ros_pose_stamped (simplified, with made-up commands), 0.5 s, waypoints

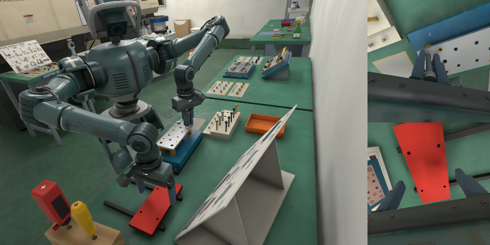R 563 -217 65, -1 1 -100, -92 -38 0, 100. L 384 78 108, 1 -1 -100, -17 -99 1, 15. Base. Camera 963 -400 565, -67 53 -52, 65 75 -9
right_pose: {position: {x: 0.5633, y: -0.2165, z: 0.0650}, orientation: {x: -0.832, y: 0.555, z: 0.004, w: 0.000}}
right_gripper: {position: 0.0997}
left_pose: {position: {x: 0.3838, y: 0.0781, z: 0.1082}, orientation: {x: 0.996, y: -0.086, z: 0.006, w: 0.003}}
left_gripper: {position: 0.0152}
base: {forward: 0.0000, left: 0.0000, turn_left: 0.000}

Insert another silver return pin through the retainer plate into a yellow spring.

right_pose: {position: {x: 0.5637, y: -0.2162, z: 0.0651}, orientation: {x: -0.832, y: 0.555, z: 0.004, w: 0.000}}
left_pose: {position: {x: 0.3832, y: 0.0787, z: 0.1083}, orientation: {x: 1.000, y: -0.013, z: 0.012, w: 0.003}}
left_gripper: {position: 0.0100}
base: {forward: -0.0003, left: 0.0001, turn_left: 0.000}
